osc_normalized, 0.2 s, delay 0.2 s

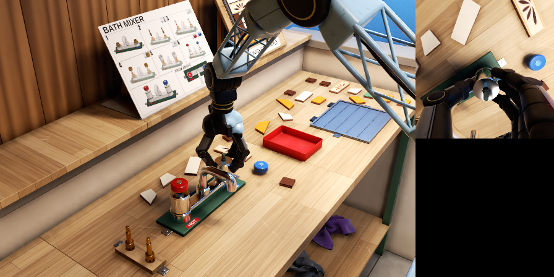R 759 -161 87, 0 0 -100, -61 -79 0, 45, tips 0 -33 175, 30 21 176, 0 36 179, -30 23 176. Camera 111 793 820, 52 -70 -49, -81 -58 -2

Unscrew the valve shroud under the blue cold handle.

[0.000, 0.000, 0.001, 0.002, 0.007, 0.594, 0.60, 0.000, 0.000, 0.000, 0.000, 0.000, 0.000, 0.000, 0.000, 0.000, 0.000, 0.000, 0.000]
